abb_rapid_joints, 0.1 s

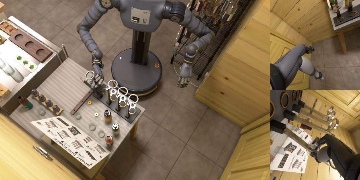R joints 13 37 -29 117 -18 -32 -21, 605 -205 183, 91 -38 -17, 41 90 18, 9, tips 16 34 124, 24 58 126, 6 57 125, -10 42 57, -20 38 54. L joints -14 52 19 138 47 -85 27, 394 347 145, 0 0 -100, -100 0 0, 96, tips 15 12 123, 21 -106 124, 4 -106 125, -13 -107 122, -28 -104 102. Torso joints 678. Base. Camera 1155 137 1463, -42 -5 -91, -21 98 4
T_ROB_R: MoveAbsJ [13.2,36.7,-29.3,117.3,-18.0,-32.0,-21.3], vmax, fine, tool0;
T_ROB_R: g_MoveTo 8.8;
T_ROB_R: Set_thumb [16.2,33.9,123.8];
T_ROB_R: Set_index [23.9,58.1,125.6];
T_ROB_R: Set_middle [5.7,57.2,124.8];
T_ROB_R: Set_ring [-9.7,41.9,56.8];
T_ROB_R: Set_little [-20.3,38.2,53.6];
T_ROB_L: MoveAbsJ [-13.8,52.4,19.5,138.5,47.1,-85.1,27.3], vmax, fine, tool0;
T_ROB_L: g_MoveTo 96.0;
T_ROB_L: Set_thumb [15.0,12.0,123.1];
T_ROB_L: Set_index [21.1,-105.7,124.2];
T_ROB_L: Set_middle [4.0,-106.2,125.3];
T_ROB_L: Set_ring [-12.6,-106.9,121.5];
T_ROB_L: Set_little [-28.2,-104.4,102.2];
Set_torso [678.4];
Set_base [0.0,0.0,0.0];

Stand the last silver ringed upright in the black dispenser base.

T_ROB_R: MoveAbsJ [12.7,35.6,-30.3,117.3,-21.1,-32.1,-23.0], vmax, fine, tool0;
T_ROB_R: g_MoveTo 0.0;
T_ROB_R: Set_thumb [23.8,85.9,86.9];
T_ROB_R: Set_index [17.5,27.8,108.5];
T_ROB_R: Set_middle [4.5,31.0,107.7];
T_ROB_R: Set_ring [-9.9,42.2,56.1];
T_ROB_R: Set_little [-19.5,38.1,53.9];
Set_base [-0.1,0.0,0.0];
